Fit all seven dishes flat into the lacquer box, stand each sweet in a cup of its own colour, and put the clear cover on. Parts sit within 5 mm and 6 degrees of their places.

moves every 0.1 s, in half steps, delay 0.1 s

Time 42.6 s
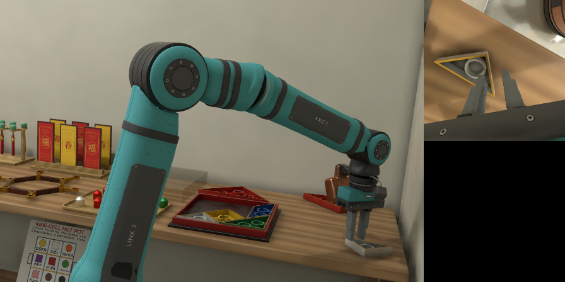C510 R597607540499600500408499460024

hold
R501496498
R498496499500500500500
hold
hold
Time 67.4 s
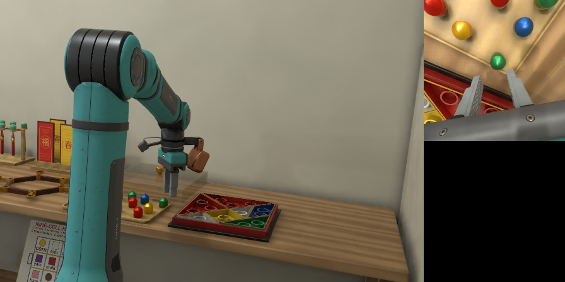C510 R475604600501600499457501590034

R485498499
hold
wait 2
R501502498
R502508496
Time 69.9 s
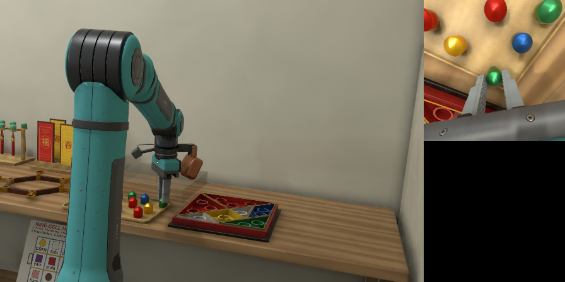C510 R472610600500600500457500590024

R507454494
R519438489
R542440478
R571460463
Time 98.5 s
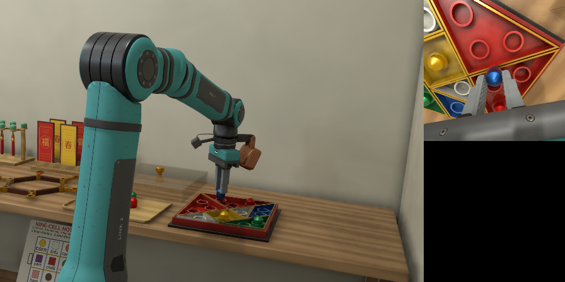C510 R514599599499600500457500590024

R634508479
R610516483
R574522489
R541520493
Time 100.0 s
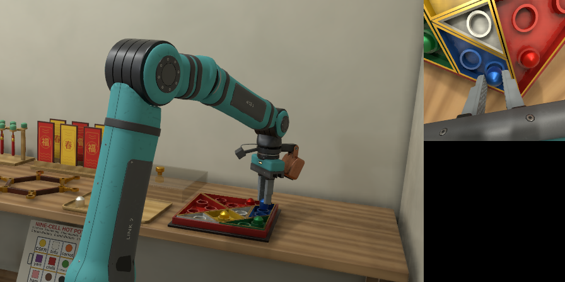C510 R546603594500600500457500590024

hold
R501500498
R501502498
R501506498
R498508499
R498510499
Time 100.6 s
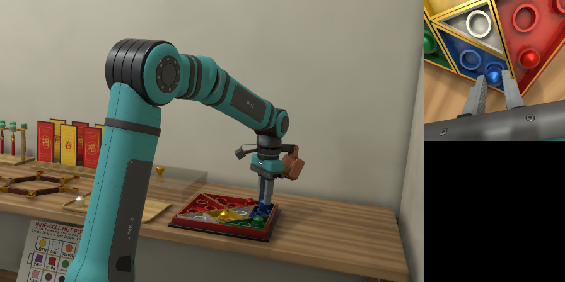C510 R546604594500600500457500590024

R498512499
R498512499
R499512497
R499510497
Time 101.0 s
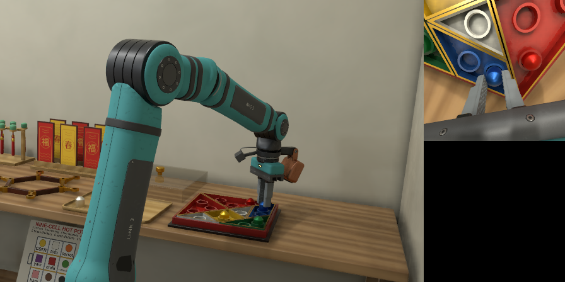C510 R546606594500600500457500590024

hold
R500504500
hold
hold
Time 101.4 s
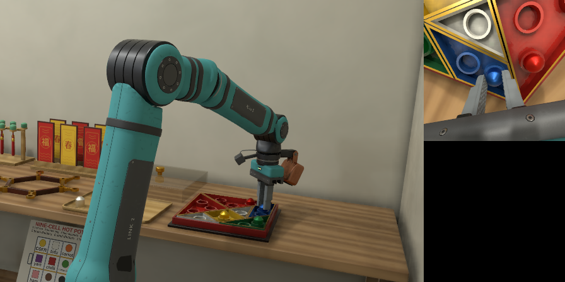C510 R546608594500600500457500590024

hold
R498498499500500500507
hold
hold
hold
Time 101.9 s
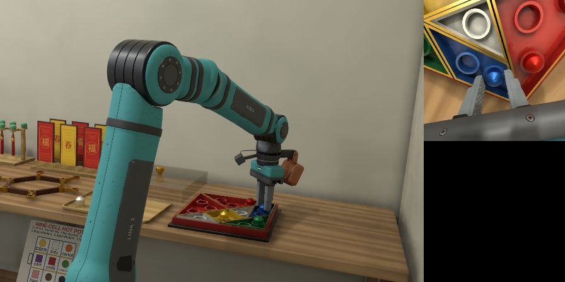C510 R546608594500600500457500590031

R499490497
R499474497
R492458498
R479448499
R447454499
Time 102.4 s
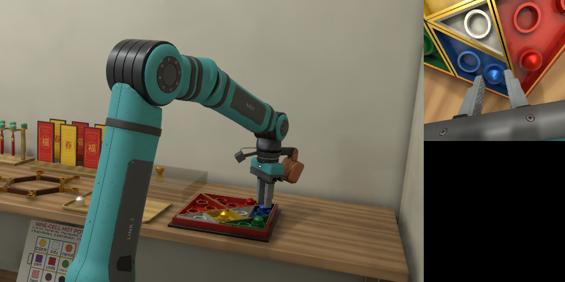C510 R546605594500600500457500590031

R413470501
R380486501
R358496501
R347498501
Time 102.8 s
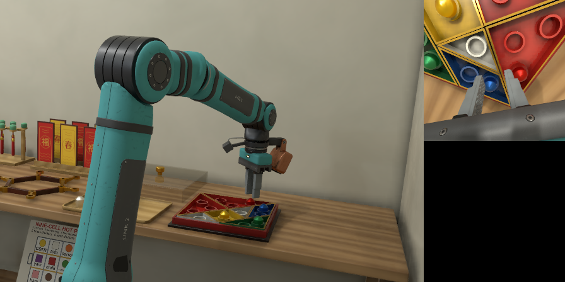C510 R534599595500600500457500590031

R343498501
R340498502
R340500502
R340506502
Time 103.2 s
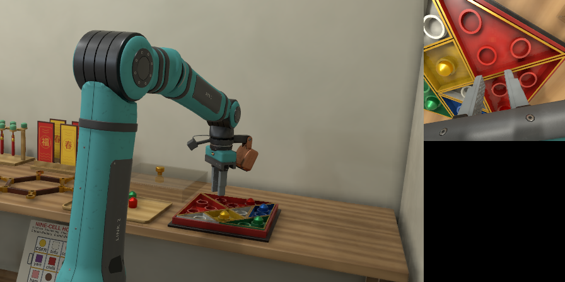C510 R509599595501600500457501590031

R340508502
R340514502
R340514502
R345514500
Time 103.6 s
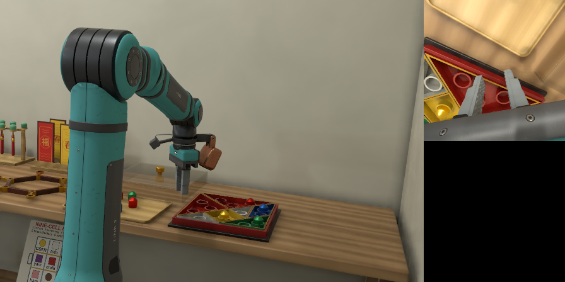C510 R482601596501600500457501590031

R352514499
R376512501
R407510500
R443506499
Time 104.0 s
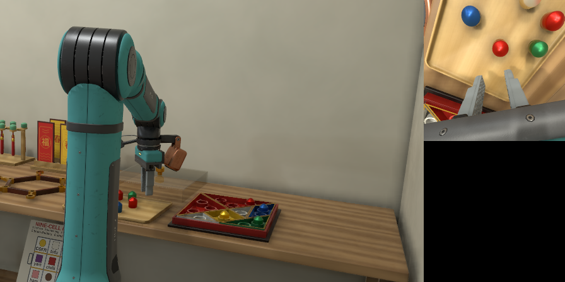C510 R458603596501600500457501590031

R471502500
hold
hold
hold
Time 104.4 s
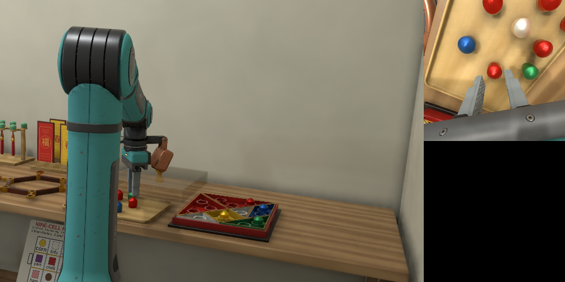C510 R450604596501600500457500590031

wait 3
R502498496
hold
hold
R502502496
R502508496
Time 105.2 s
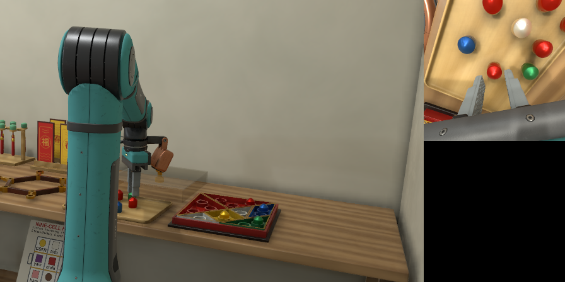C510 R450605596500600500457500590031

R502518496
R501524498
R501522498
R501516498
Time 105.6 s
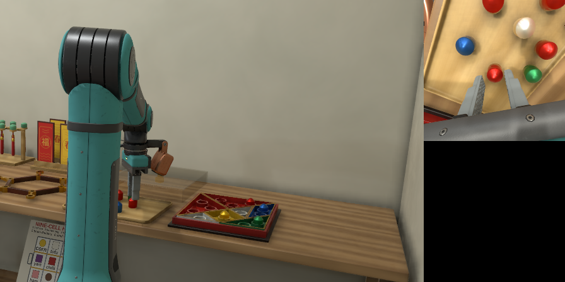C510 R451608596500600500457500590031

hold
hold
hold
R499498497502500501497
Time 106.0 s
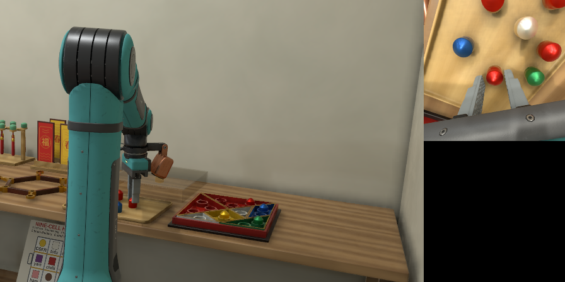C510 R451610596500600500457500590031

R499498497500500500496
hold
R501498498500500500497
hold
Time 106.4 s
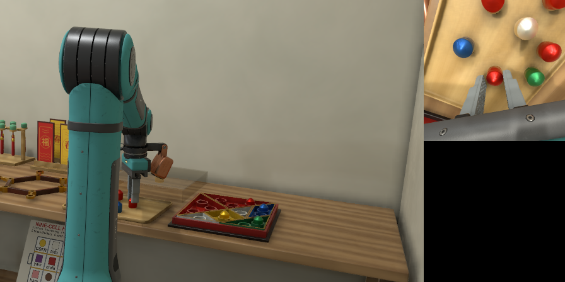C510 R450610596500600500457500590027

R501498498502500501497
hold
R501498498500500500500
R501490498
R499474497
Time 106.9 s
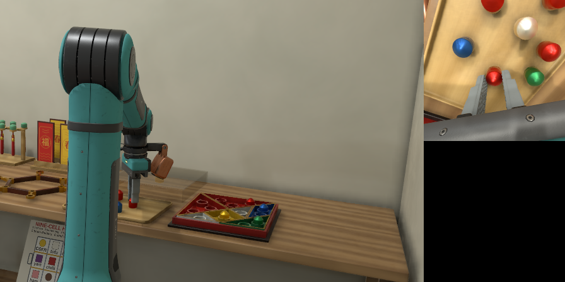C510 R451610596500600500457500590024

R508454497
R519436498
R547440500
R576458503
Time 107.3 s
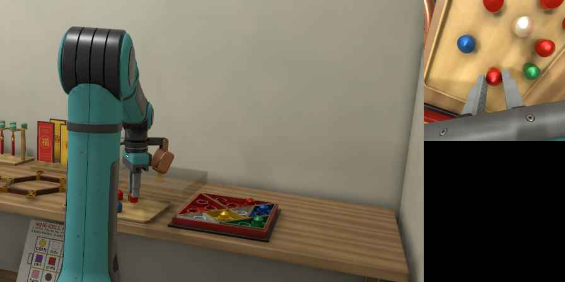C510 R451604596500600500457500590024

R607480504
R627492507
R637498505
R641498505
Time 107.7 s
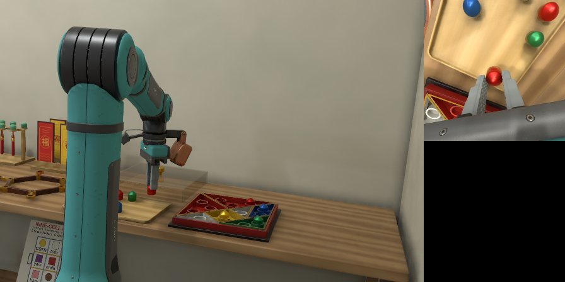C510 R466599597500600500457500590024

R643498506
R643498506
R643498506
R643498506
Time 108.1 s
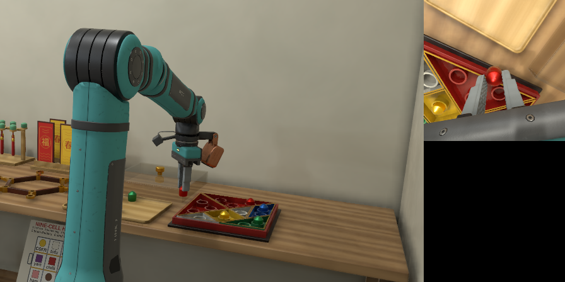C510 R489599598499600500457500590024

R639500506
R633504505
R613514505
R584522504
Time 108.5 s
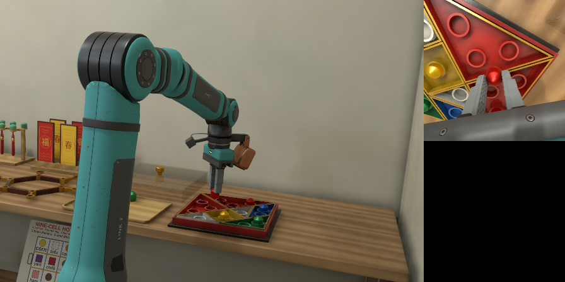C510 R512599600499600500457500590024

R552524502
R524516500
hold
hold
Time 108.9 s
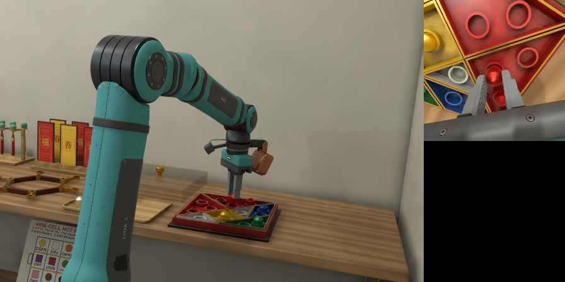C510 R524603600500600500457500590024

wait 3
R498498499
hold
hold
R498500499
R498502499
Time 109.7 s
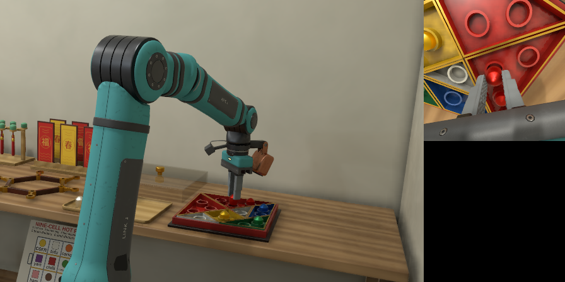C510 R524603600500600500457500590024

R496506498
R498508499
R499510497
R501510498
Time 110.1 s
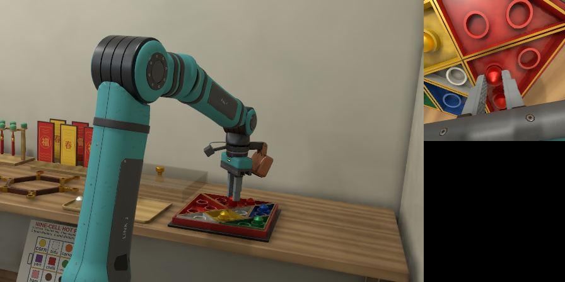C510 R524605600500600500457500590024

R499510497
R498510499
R498508499
R500506500
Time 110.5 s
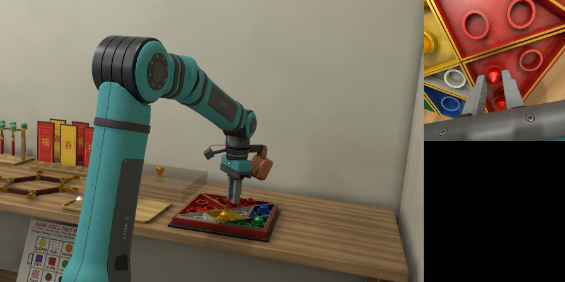C510 R524607600500600500457500590024

R501504498
hold
hold
R499500497500500500507
hold
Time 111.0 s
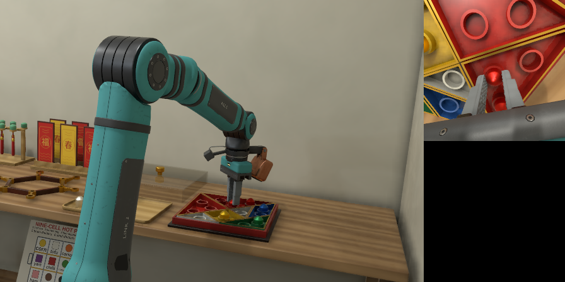C510 R524608601500600500457500590024

hold
hold
R499488497
R499472497
R493458497
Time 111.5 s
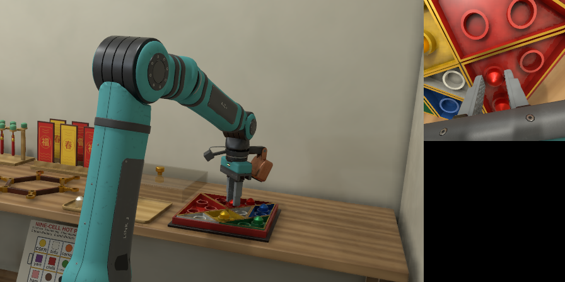C510 R524607600500600500457500590031

R478452494
R450460489
R414476481
R381490475
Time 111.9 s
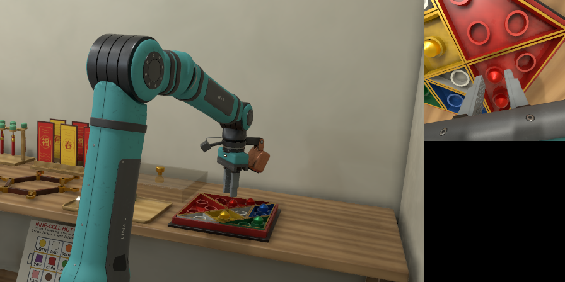C510 R519601599500600500457500590031

R358496468
R345498467
R342498465
R342500465
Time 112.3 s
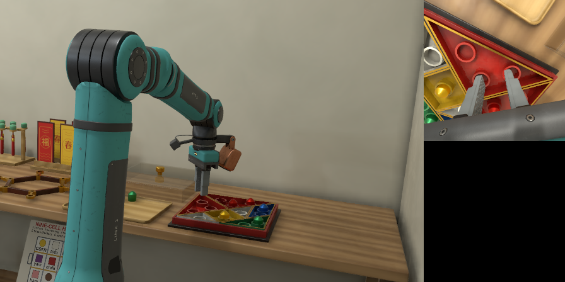C510 R496600595501600500457500590031

R342506465
R340510464
R339512466
R344514466
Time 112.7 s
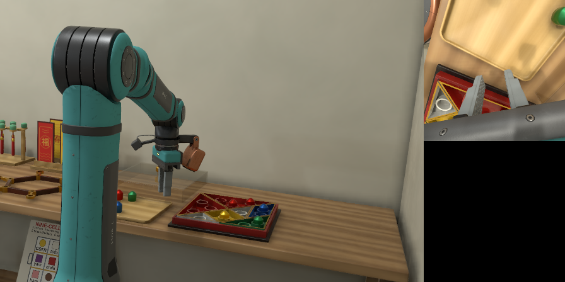C510 R470601589501600500457500590031

R352514467
R376512472
R408508479
R442504486
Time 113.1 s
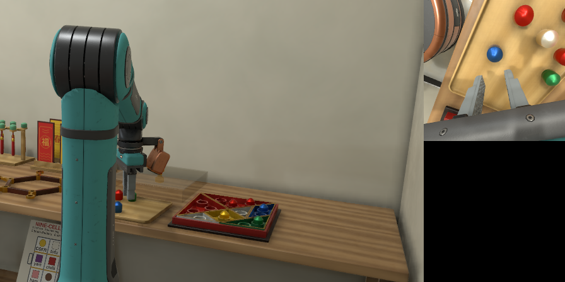C510 R447604584501600500457500590031

hold
hold
hold
hold
R498502499
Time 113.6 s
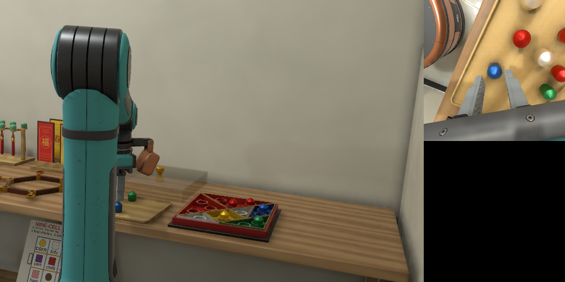C510 R442604583500600500457500590031

R498508499
R499518497
R501524498
R502524496
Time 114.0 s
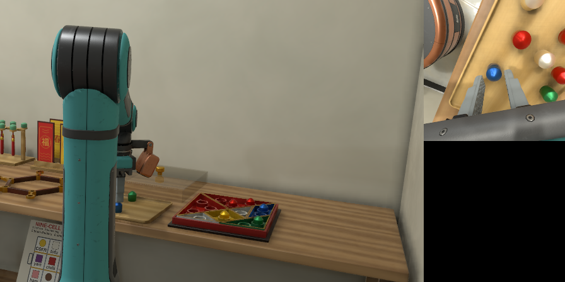C510 R441606584500600500457500590031

R501518498500500500497
hold
R499502497500500500497
hold
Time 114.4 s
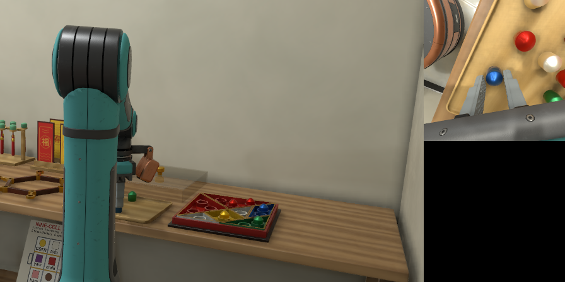C510 R442610584500600500457500590025

R501498498500500500497
hold
R501494498
R499482497
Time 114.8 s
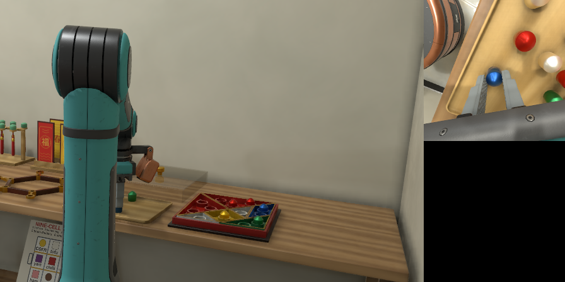C510 R442610584500600500457500590024

R502464496
R514446498
R534436498
R570450498
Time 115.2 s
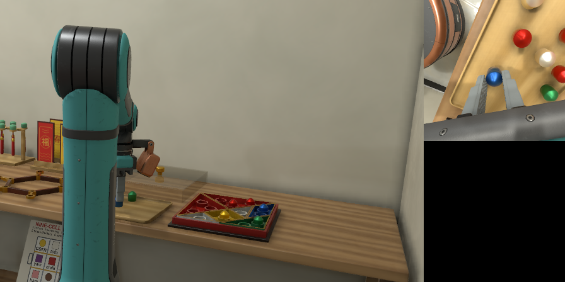C510 R443604583500600500457500590024

R602468500
R631488498
R647496499
R656498499
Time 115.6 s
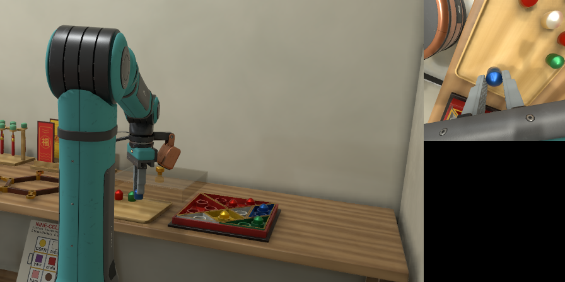C510 R459599584500600500457500590024

R658500498
R660498498
R660498498
R660498498
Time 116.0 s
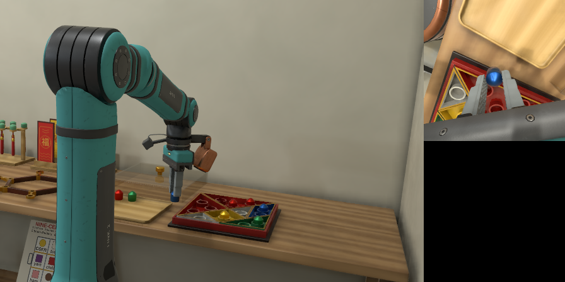C510 R485599584499600500457500590024

R660500498
R660500498
R658500497
R658498497
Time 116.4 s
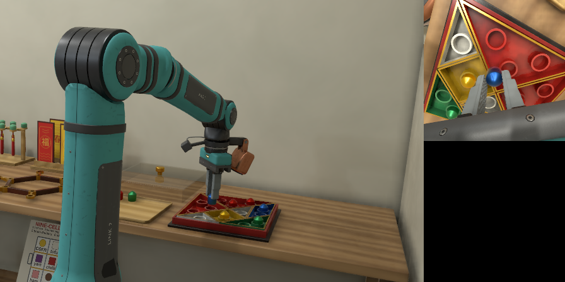C510 R511599584499600500457500590024

R654500498
R636508498
R612518498
R573522499
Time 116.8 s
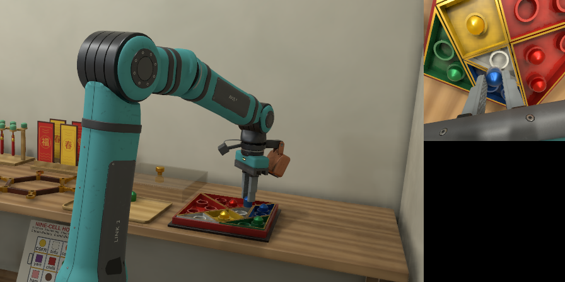C510 R535600584499600500457500590024

R540520499
R516514499
hold
hold
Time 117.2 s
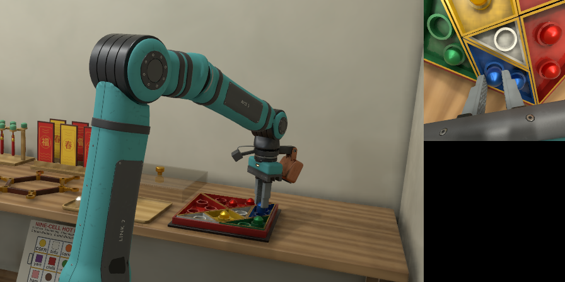C510 R543603584500600500457500590024

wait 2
R498500499
R498502499
R498506499
R498508499
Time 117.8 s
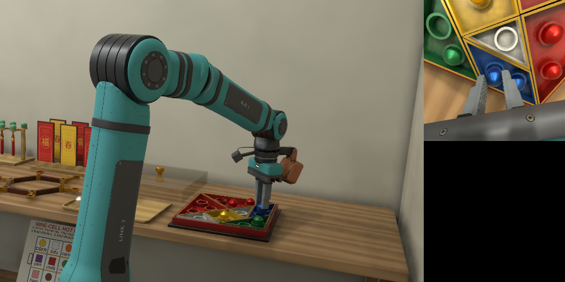C510 R543604584500600500457500590024

R500510500
R500510500
R500510500
R498510499
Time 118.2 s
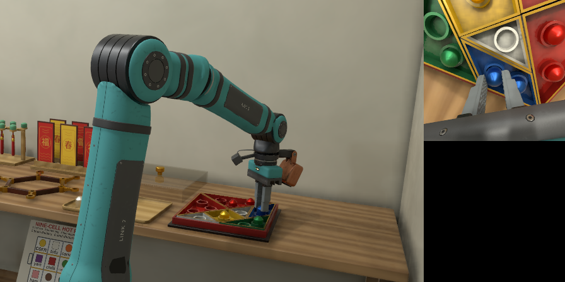C510 R543606584500600500457500590024

R498508499
R499506497
R499504497
hold
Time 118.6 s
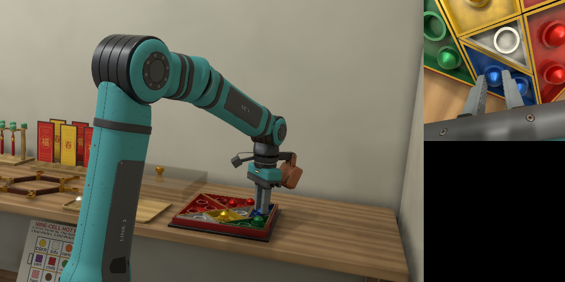C510 R543608584500600500457500590024

hold
R498500499500500500507
hold
hold
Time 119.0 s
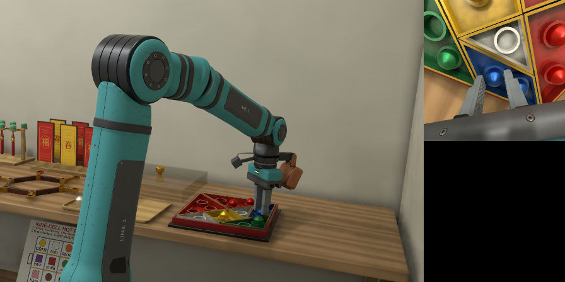C510 R543608584500600500457500590031

hold
R498494499
R499480497
R496464498
R486452502
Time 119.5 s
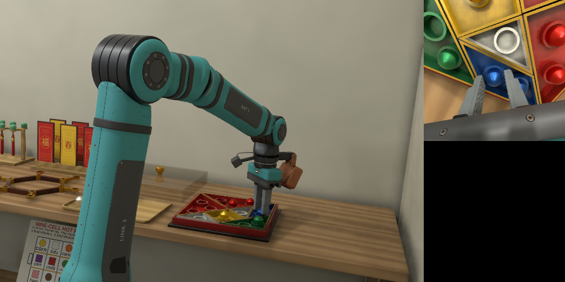C510 R543607584500600500457500590031

R470450508
R439464517
R411480524
R383494533
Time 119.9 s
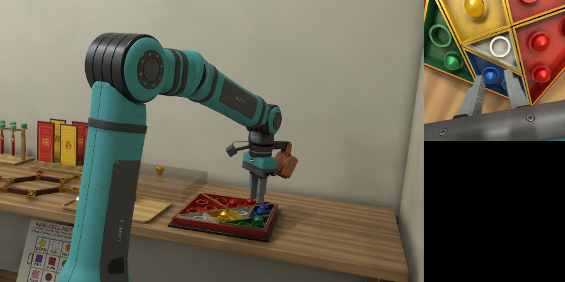C510 R537600585500600500457500590031

R368500535
R360504538
R359506540
R359508540
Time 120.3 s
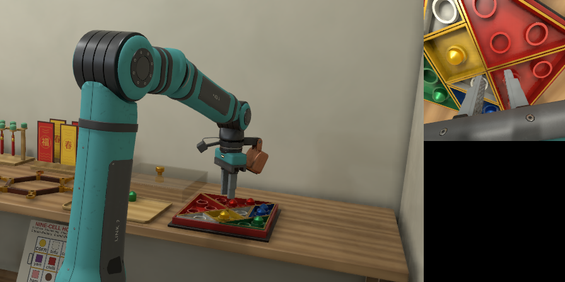C510 R516600591501600500457501590031

R359506540
R359506537
R359506537
R359506537
